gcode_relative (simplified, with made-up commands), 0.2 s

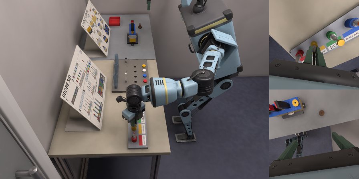R 380 -441 217, 0 0 -100, 0 -100 0, 110. L 510 591 52, 0 0 -100, -72 -69 0, 11. Base. Camera 516 1237 935, -1 -71 -70, -100 2 0

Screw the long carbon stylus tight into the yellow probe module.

T2 G91 G1 X0.0 Y0.0 Z0.0 A0.0 B0.1 C-25.5 S0.0
